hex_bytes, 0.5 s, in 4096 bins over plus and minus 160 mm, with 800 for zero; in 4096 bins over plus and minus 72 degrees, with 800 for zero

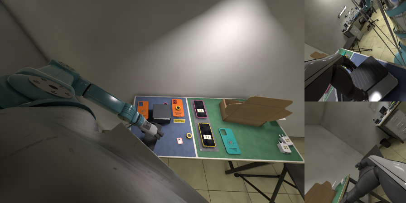R 497 625 -282, 12 -11 99, 99 11 -11, 96, tips 15 -12 123, 21 106 124, 4 106 125. L -1 648 264, 12 99 11, -93 7 37, 71, tips 15 -2 124, 21 -88 126, 4 -89 125. Base. Head 42 52. Camera 728, 0 79 61, 100 0 0

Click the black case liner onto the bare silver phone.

80080080080080080000080080080080080080080080080083F886A4B74A8BD7FA693800800800800800800800800800800800800800800
